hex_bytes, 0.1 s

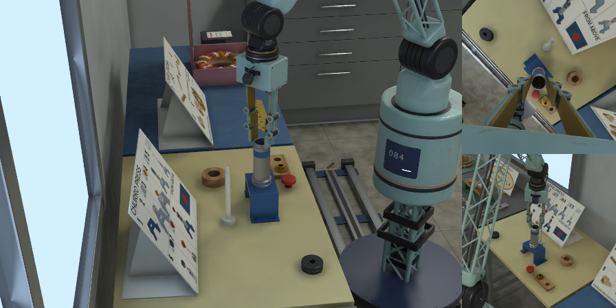R 71 906 1666, 0 100 0, -76 0 65, 45. Base. Camera 1993, -1 50 87, 100 2 0

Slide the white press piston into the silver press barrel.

8F784B7DB80880566CCA7800800800
